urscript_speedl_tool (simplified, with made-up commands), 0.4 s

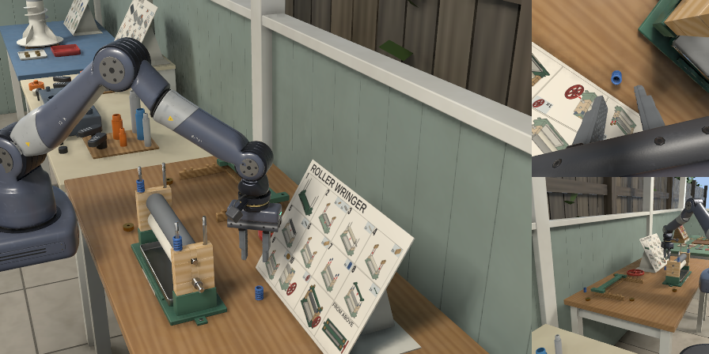R -30 781 1341, 0 100 0, -98 0 21, 36. Base. Camera 898, 0 41 91, 100 1 0

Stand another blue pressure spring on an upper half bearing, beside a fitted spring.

speedl(in_tool([-0.009, -0.014, 0.040, -0.02, 0.00, 0.03]), a=5)
rq_move(171)
set_base([0.000, 0.000, 0.000])
